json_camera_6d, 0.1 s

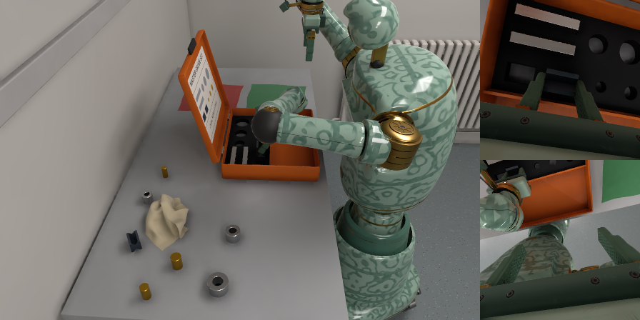R 223 -362 1237, 3 78 62, 8 -62 78, 110. L 79 -51 1335, -45 68 58, 8 -62 78, 44. Base. Camera 861, -2 -78 -62
{"right": {"position": [0.223, -0.362, 1.237], "rotation": [-0.997, -0.027, 0.076, 0.076, -0.623, 0.778], "gripper": 0.110}, "left": {"position": [0.079, -0.051, 1.335], "rotation": [-0.891, -0.395, -0.224, 0.079, -0.621, 0.780], "gripper": 0.044}, "base": [0.000, 0.000, 0.000]}

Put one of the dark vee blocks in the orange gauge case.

{"right": {"position": [0.223, -0.362, 1.237], "rotation": [-0.997, -0.027, 0.076, 0.076, -0.623, 0.778], "gripper": 0.110}, "left": {"position": [0.079, -0.049, 1.337], "rotation": [-0.890, -0.396, -0.224, 0.080, -0.621, 0.780], "gripper": 0.034}, "base": [0.000, 0.000, 0.000]}
